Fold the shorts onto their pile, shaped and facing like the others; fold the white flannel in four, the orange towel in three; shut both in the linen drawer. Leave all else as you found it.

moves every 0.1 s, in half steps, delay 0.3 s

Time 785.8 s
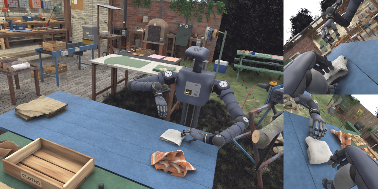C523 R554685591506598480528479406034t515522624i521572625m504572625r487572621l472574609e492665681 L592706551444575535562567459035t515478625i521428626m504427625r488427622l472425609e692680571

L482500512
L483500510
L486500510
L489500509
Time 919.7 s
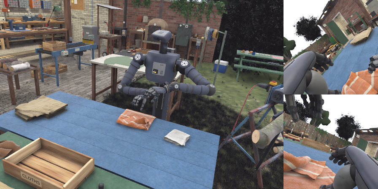C523 R509695638474566430446430454065t515507624i521588626m504588625r488588622l472590609e468690725 L527665615444581481576559525065t514493624i523413627m503414626r487414622l471414610e651648642

R475498522504486508500e451472525 L525542527498482503500t501499501m500501500
R475500522505486506500 L521544526498482503500
R475500522507484507500 L518544527496482502500
R474500523507484507500 L515544527497480500500t500499500
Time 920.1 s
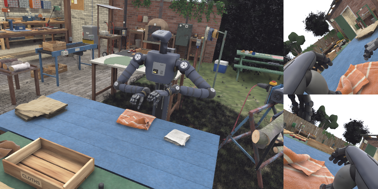C523 R504694642478568430455429446064t515508625i521587626m504586625r488588622l472590609e458686730 L534674621445579473571561535067t514495624i521413626m504413625r488413622l472411609e656659652

R472500527507484507500 L512544528499478502500
R468504529507484507500 L511546527498476503500
R462510530506484509500e451450546 L509548528498474503500
R462516530506482509500e452446547 L509548526498474503500e476560593
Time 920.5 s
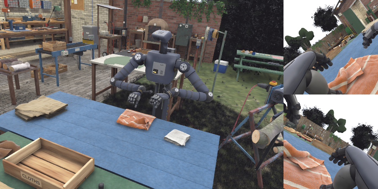C523 R499694647482570431466430438064t515507625i521586626m504587625r488588622l472590609e448679737 L538683626449578464564563544065t515493625i521413626m504413625r488413622l472411609e658671665

R465520529507482507500 L508548523496474502500e473554595
R475524522507484507500 L505550518496476502500e468548595
R485526511505486506500 L503552509498478503500e464538587
R490534500504492505500 L500550500499486502500
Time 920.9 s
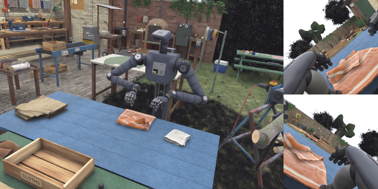C523 R493696653485572432477431431064t515507625i521586626m504587625r488588622l472590609e438669747 L540692631453576455554565553065t515493625i521413626m504413625r488413622l472411609e654685684

R495540494 L498546496
R497538491 L496538492
R499532492 L497530491
R498518496 L499516494
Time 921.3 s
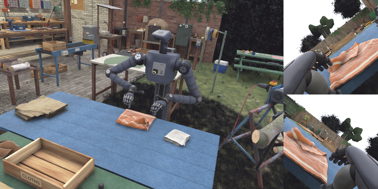C523 R488704656488574434488433427064t515507625i521586626m504587625r488588622l472590609e434664752 L541704633459574447545567560065t515493625i521413626m504413625r488413622l472411609e647693701

hold
R500500500
hold
hold
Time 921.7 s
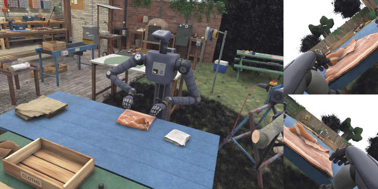C523 R488709654488574434488433427064t515507625i521586626m504587625r488588622l472589609e435666752 L540709631459574447545567559065t515493625i521413626m504413625r488413622l472411609e645694704

hold
hold
L498498499
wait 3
R500502500 L501504498
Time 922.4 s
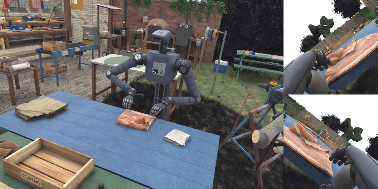C523 R488709654488574434488433427064t515507625i521586626m504587625r488588622l472589609e435666752 L540709631460574447545567559065t515493625i521413626m504413625r488413622l472411609e645694704

R500506497 L501508496
R498510496 L501510496
R498512496 L501510496
R498514496 L501514496
R498514496 L502516494
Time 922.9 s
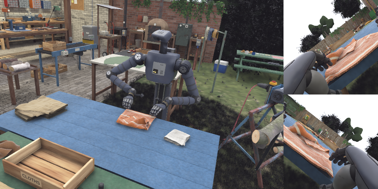C523 R488710654488574434488433427064t515507625i521586626m504587625r488588622l472589609e435667752 L540710631460574447545567559065t515493625i521413626m504413625r488413622l472411609e645695704

R498514496 L502514494
R498514496 L502512494
R498510496 L502510494
R500506497 L501508496
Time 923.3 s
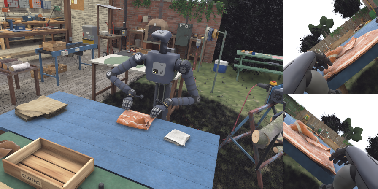C523 R487713653488574434488433427064t515507625i521586626m504587625r488588622l472589609e436668751 L541713630460574447545567559065t515493625i521413626m504413625r488413622l472411609e644695705

R501504498
hold
hold
hold
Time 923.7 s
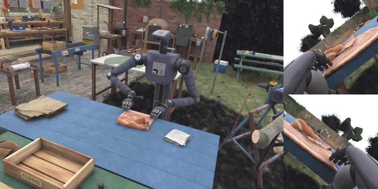C523 R487715652488574434488433427064t515507625i521586626m504587625r488588622l472589609e437669751 L541715629460574447545567559065t515493625i521413626m504413625r488413622l472411609e643695705

R500502500
R500504500 L500502500
R500504500 L500504500
R500504500 L500504500
R500504500 L500504500
R500504500 L500504500
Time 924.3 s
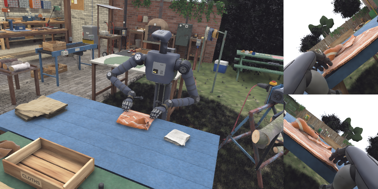C523 R487716652488574434488433427064t515507625i521586626m504587625r488588622l472589609e437669751 L541715628460574447545567559065t515493625i521413626m504413625r488413622l472411609e643695705

R500504500
hold
L500502500i500501500
R500502500
